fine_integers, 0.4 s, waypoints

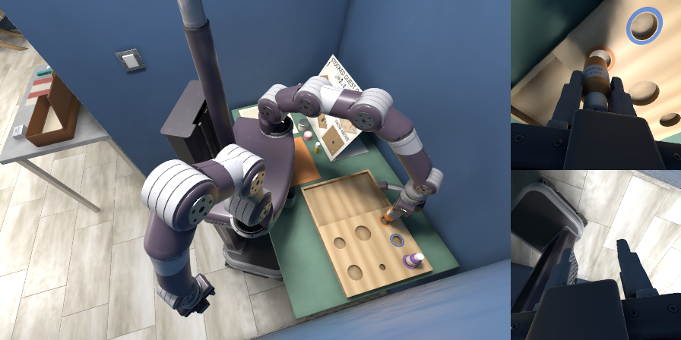R -31 -432 176, 0 0 -100, -52 -86 0, 48. L 536 4 113, -1 1 -100, -36 -93 -1, 32. Base. Camera 193 -451 973, -19 51 -84, 97 25 -7
-3141,-43181,17622,-30234,8443,-47,4820,53579,386,11251,-30782,5730,141,3224,0,0,0

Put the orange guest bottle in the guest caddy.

-3202,-43114,17643,-30232,8444,-52,4820,53792,101,10726,-30808,5749,32,2658,-20,-11,-2
